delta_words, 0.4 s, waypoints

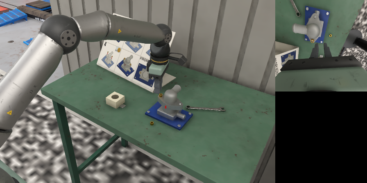R 80 561 830, 0 100 0, -35 0 -94, 18. Base. Camera 704, 0 57 82, 100 0 0

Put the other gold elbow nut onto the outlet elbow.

R left 16 down 35 near 35 ccw 32 open 8 B500500500
